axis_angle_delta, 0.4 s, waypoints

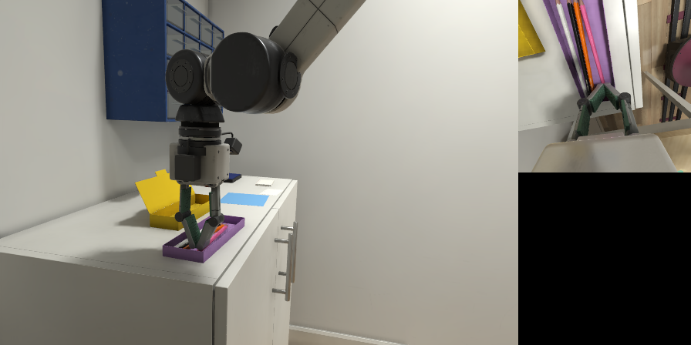R 746 -276 22, 0 0 -100, -100 10 0, 0. Camera 555 190 219, 20 -96 -17, -98 -21 4

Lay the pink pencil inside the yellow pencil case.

position: 1.9 -2.0 3.5; rotation: 0.01 -0.98 0.19 2.7; gripper: 0.8
